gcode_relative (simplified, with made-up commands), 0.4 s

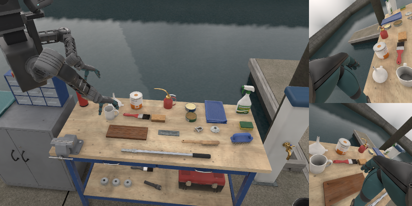R 321 -422 1168, 0 0 -100, 100 0 0, 96, tips 15 -12 123, 21 106 124, 4 106 125, -13 107 122. L 382 -71 1203, 0 0 -100, -100 0 0, 96, tips 15 12 123, 21 -106 124, 4 -106 125, -13 -107 122. Base. Camera -130 -1511 2163, 47 61 -64, 79 -61 0

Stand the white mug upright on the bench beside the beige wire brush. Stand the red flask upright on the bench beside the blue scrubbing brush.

T1 G91 G1 X-0.1 Y-0.1 Z-36.2
T2 G91 G1 X0.0 Y0.0 Z-35.9
